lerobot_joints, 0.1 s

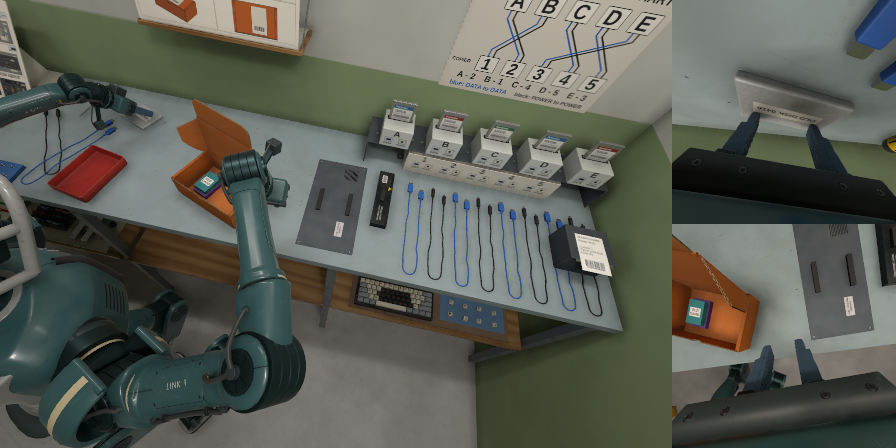R joints 141 42 -118 101 -62 72 24, 480 -162 183, 32 18 -93, 47 -88 -1, 30. L joints 116 78 -118 89 -100 49 23, 561 511 28, 65 8 -76, -11 99 1, 64. Torso joints 247. Base. Camera 210 -493 779, 46 25 -86, 59 -81 8
{"right_j1.pos": 140.6, "right_j2.pos": 41.6, "right_j3.pos": -118.4, "right_j4.pos": 101.4, "right_j5.pos": -61.7, "right_j6.pos": 71.7, "right_j7.pos": 24.3, "right_grip.pos": 27, "left_j1.pos": 115.7, "left_j2.pos": 77.8, "left_j3.pos": -118.2, "left_j4.pos": 89.5, "left_j5.pos": -99.7, "left_j6.pos": 48.8, "left_j7.pos": 22.6, "left_grip.pos": 58, "t1.pos": 247.1, "forward.pos": 0.0, "left.pos": 0.0, "turn_left.pos": 0.0}

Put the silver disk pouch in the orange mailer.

{"right_j1.pos": 140.5, "right_j2.pos": 41.4, "right_j3.pos": -118.4, "right_j4.pos": 101.3, "right_j5.pos": -61.7, "right_j6.pos": 71.7, "right_j7.pos": 24.3, "right_grip.pos": 27, "left_j1.pos": 115.2, "left_j2.pos": 78.8, "left_j3.pos": -117.9, "left_j4.pos": 89.5, "left_j5.pos": -96.5, "left_j6.pos": 48.1, "left_j7.pos": 16.6, "left_grip.pos": 58, "t1.pos": 246.9, "forward.pos": 0.0, "left.pos": 0.0, "turn_left.pos": 0.0}
